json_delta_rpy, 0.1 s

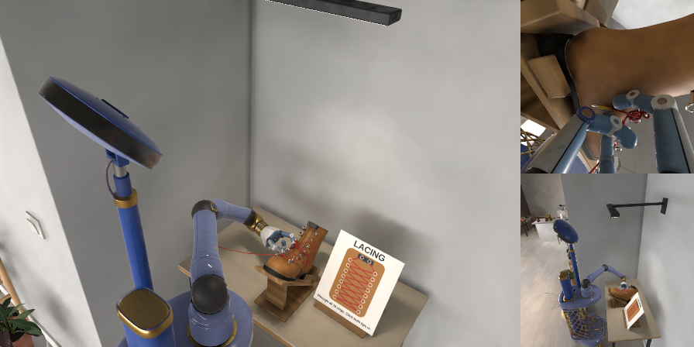R 514 10 949, -15 -98 -12, 0 -12 99, 25, tips 0 27 98, 15 9 133, -16 9 132. Base. Camera -517 -618 2174, 65 50 -57, 62 -79 2

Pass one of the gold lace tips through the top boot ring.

{"arm": {"position": {"x": 0.1, "y": -0.9, "z": -0.1}}}
